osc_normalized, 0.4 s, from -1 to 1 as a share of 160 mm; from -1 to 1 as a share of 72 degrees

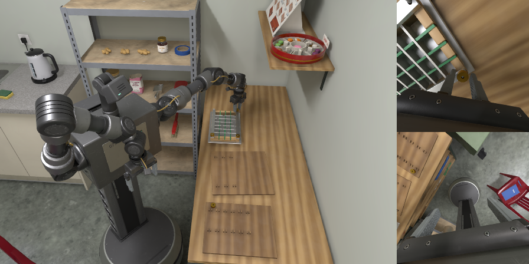R 289 -40 331, 0 0 -100, 0 -100 0, 110. L 31 898 64, 0 1 -100, 8 100 1, 33. Base. Camera 1005 -411 1268, -54 52 -66, 70 72 -1

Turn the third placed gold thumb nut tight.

[0.000, 0.000, 0.000, 0.000, 0.000, 0.000, -1.00, 0.000, 0.001, -0.001, -0.001, -0.002, 0.518, 0.40, 0.000, 0.000, 0.000]
